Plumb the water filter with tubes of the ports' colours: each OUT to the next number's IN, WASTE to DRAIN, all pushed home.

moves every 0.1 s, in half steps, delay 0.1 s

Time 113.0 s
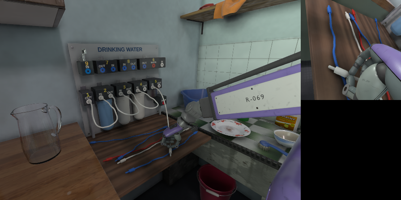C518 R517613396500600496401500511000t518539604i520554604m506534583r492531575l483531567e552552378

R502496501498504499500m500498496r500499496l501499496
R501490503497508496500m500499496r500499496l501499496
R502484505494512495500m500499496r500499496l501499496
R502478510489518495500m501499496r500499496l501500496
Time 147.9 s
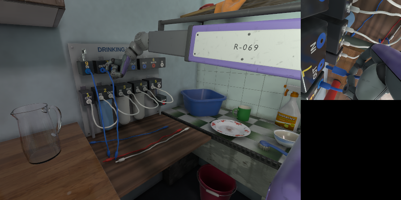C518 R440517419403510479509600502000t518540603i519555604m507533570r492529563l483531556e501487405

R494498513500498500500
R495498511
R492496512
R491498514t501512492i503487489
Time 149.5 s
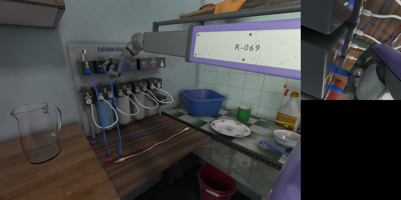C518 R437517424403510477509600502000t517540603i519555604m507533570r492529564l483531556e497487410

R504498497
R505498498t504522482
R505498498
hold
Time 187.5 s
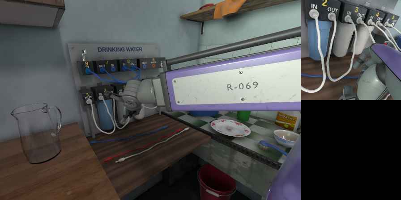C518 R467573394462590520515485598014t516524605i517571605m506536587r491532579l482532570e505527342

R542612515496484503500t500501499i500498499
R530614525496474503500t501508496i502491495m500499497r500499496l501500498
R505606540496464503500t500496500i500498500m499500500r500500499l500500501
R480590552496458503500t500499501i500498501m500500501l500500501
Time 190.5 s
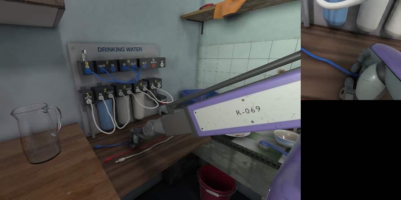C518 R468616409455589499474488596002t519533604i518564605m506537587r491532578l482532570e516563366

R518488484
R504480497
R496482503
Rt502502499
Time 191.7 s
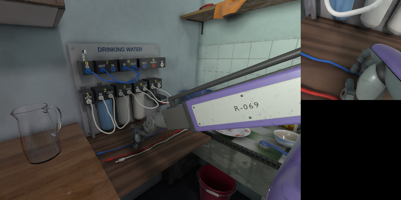C518 R469613402468594485468504595001t517533603i518562604m507536586r491532578l481532570e510554367

R419498460495490502500
R405498473508496517500
R403498481511500519500
R411498487508502515500
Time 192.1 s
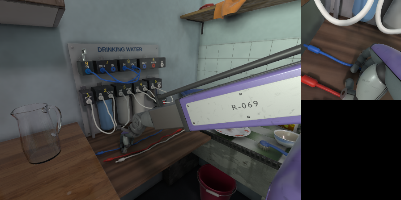C518 R451613394467593482462505592002t517533604i519563604m507536587r491532578l481532570e497556363

R429498495505502509500
R448498502
R473498505
R493496501
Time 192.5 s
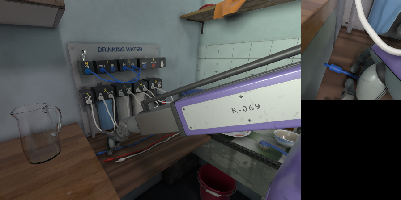C518 R437613394463592485463500593002t518533604i519563604m507536587r491532578l481532570e487558363

hold
hold
R502498501
R499504502499500502500
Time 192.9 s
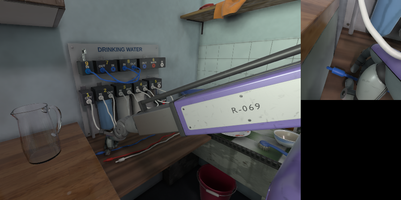C518 R437612394462591485463500593002t518533604i519563604m507536587r491532578l481532570e487558362

R495514506498500504500
R493518506500500504500
R492518503500500504500
R496514498
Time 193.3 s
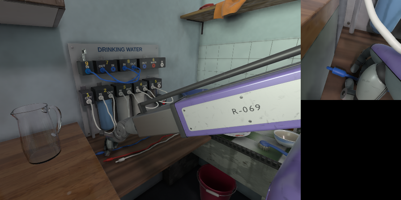C518 R435615395460591485463499593002t518533604i519563604m507536587r491532578l481532570e486561363

hold
R501502498
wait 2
Rt500503501i500497500
Rt500504501i500496500
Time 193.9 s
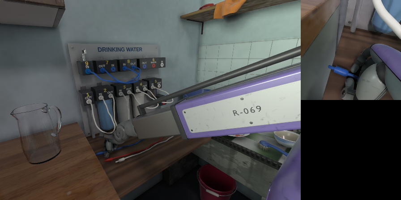C518 R435616394460590484463499593000t518534603i519562604m507536587r491532578l481532570e486562363

Ri500496500
Rt499503500i500496499
Ri501495499
Rt499502501
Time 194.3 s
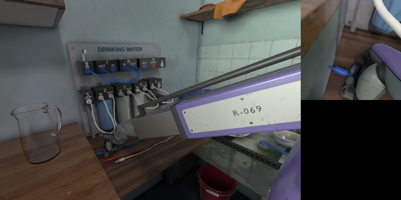C518 R435617394460590484463500593000t518538603i519557604m507536587r491532578l481532570e486562363

Ri501495499
Rt499503501i501495498
Rt499499500
Rt500503498i501495496m500500499
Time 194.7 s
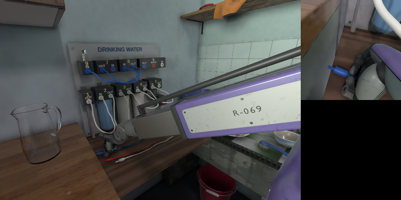C518 R435616394460590484463499593000t518538604i519556605m507536587r491532578l481532570e486562363

Rt501512492i503487489m500499497r500499497l501500497
Rt502521485i504480482m500498496r500499496l502499496
R502500501t502522485i505480482m500498496r500499496
Rt502519488i505482485m500498496r500499496l502500496
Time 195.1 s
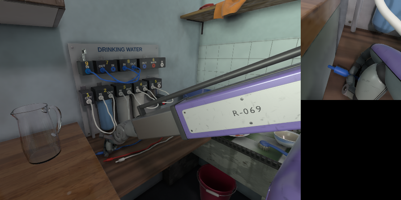C518 R435617394460590485463499593000t519539602i520555603m507534583r491531575l482531567e486562363

R506496496t502519487i505481484m500498496r500499496l502500496
R512492488500502500500t502521485i505480482m500499496r500499496
R519486478498508499500m500499496r500499496l501499496
R525480470498516499500t501517489i504483486m500499496r500499496l500499496
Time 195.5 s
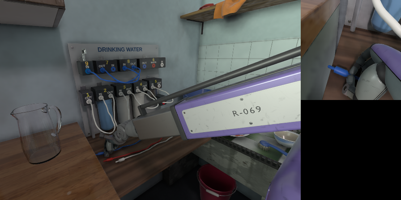C518 R437616392460590485465500594000t519540603i519555604m507533579r492530571l484531562e488561361

R531472466500522500500t501513492i503486489m500499496r500499496
R538466462501528498500t501510494i503488491m500499496r500499496l500500497
R535464468501528498500t501512493i503487490m500499496r500500496
R528466473500526500500t501514491i503485488m500500496r500500496l501501498
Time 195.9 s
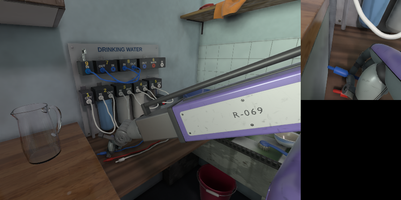C518 R443609385458591493483500598000t519539603i519555604m507532574r492528567l483530558e491555349

R519476483500518500500t501517489i504483486r500500496
R511488492t502519487i505481484m500501498
Rt501515491i503484488m500500497r500500497
Rt501511494i503488491l500500499
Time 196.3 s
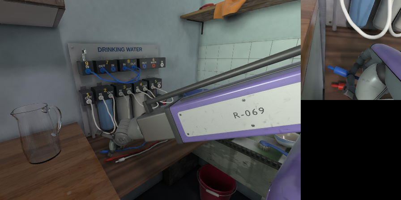C518 R446607383458591496490500600000t519540603i519555604m507532570r492528564l484531556e492552345

R502498501500502500500m500500499l500500501
R502498501l500500501
hold
R503496499
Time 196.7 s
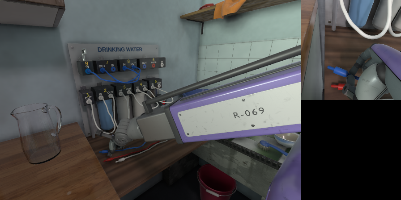C518 R446607383458591497491500600000t519539603i519555604m507532569r492528564l483531556e492552345

R511480492499506502500
R521458483501514503500
R528432478504522506500
R529414476506526507500t501512493i503487490
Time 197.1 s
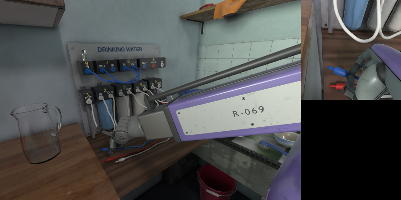C518 R449599381456590501500499600000t519539603i519555604m507532569r492528564l483531556e494546340

R528398478506528507500t501514491i504485488
R527390480504530506500t501517489i504483486
R527388486505532504500t502519487i505481484
R524386491505534504500t502521485i505480482
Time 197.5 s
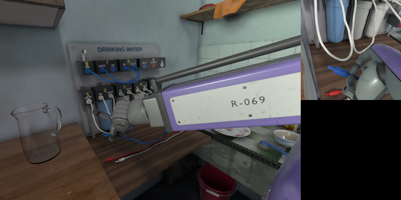C518 R454577377454588514522496598000t519540603i519555604m507532569r492528564l483531556e496529331

R521384497505534504500t503523482i506478479
R517384501505532504500
R515384509504532502500
R513386519502534501500
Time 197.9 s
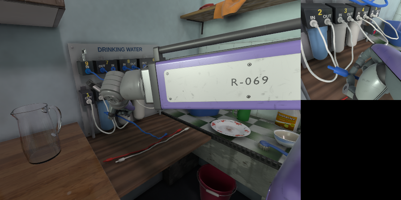C518 R458553377457586527544494590000t519540603i519555604m507532569r492528564l483531556e494511327

R511388529500534500500
R510392540500534500500
R508398554498534499500
R503406570495532497500
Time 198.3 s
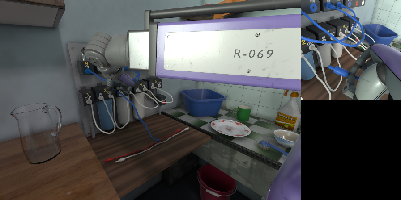C518 R461530385464586536564495576000t519540603i519555604m507532569r492528564l483531556e486493333

R497422587493530497500
R495438599491528496500
R492460611490524498500
R490480615489520499500
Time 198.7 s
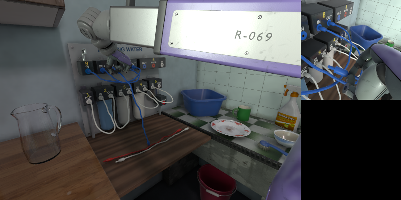C518 R460517405474589536578498562000t519540603i519555604m507532569r492528564l483531556e474479354

R487498607492514498500
R487508593496508500500
R488512572
R490508550
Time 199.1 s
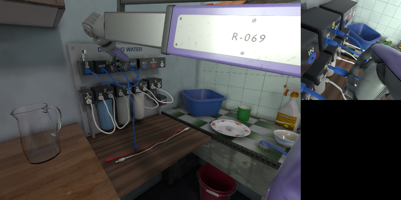C518 R456519425476591534582500557000t518540603i519555604m507532569r492528564l483531556e467479374

R494502526500500500500
Rt502519486i505481483
Rt501515490i504484487m500500499r500500498l500500499
Rt501511494i503488491
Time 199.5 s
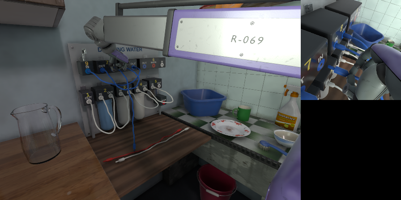C518 R455519428477591534583500556000t518540603i519555604m507532569r492528563l483531556e466479378

Rl501500500
Rl501500501
Rm500500501r499500500l501500502
R504496497
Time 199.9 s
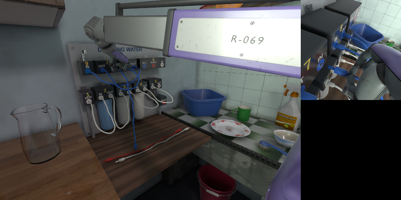C518 R455519428477591534582500557000t518540603i519555604m507532569r492528563l483531555e466479377

hold
hold
hold
hold
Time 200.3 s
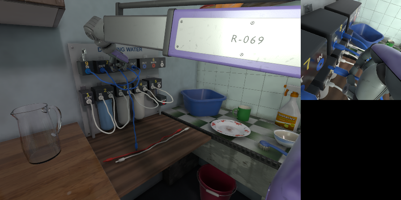C518 R455519428477591534582500557000t518540603i519555604m507532570r492528563l483531556e466479377

hold
hold
hold
hold
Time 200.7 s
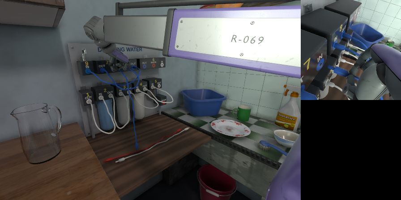C518 R455519428477591534582500557000t518540603i519555604m507532570r492528563l483531556e466479377

hold
R497498507500498500500
R489498515
R488498516500498500500
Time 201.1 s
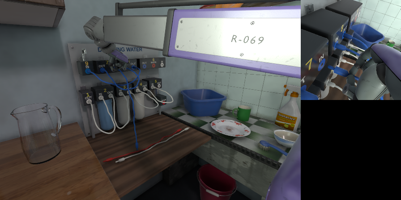C518 R454519429476591534582500557000t518540603i519555604m507532570r492528563l483531556e465479378

R491498515
R493498514
R493496514
R493498514t501512493i503487490
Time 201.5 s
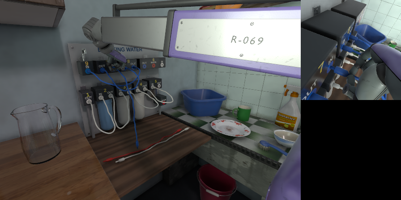C518 R452519432476591533582500558000t518540603i519555604m507532570r492528563l483531556e463479381

R493500519t502514491i504485488r500501499
R493500519t502517489i504483486
R491500520t503518487i504482484
Rt504520485i505480482
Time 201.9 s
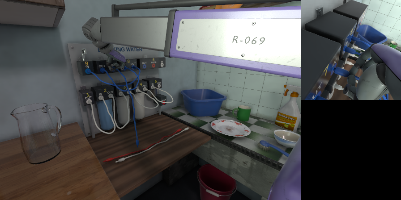C518 R451519434476591534582500558000t517540603i519555603m507532570r492529564l483531556e461479383

Rt504522483i505479480
R497500512
hold
hold
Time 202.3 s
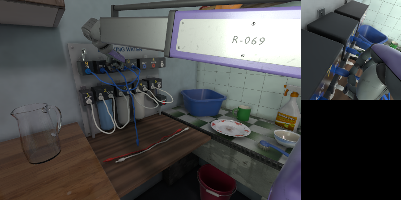C518 R450519434476591534582500558000t517540603i520555603m507532570r492529564l483531556e461479383

R503500504
R505498498
R506498496
Ri505479480
Rt503518487i504481484
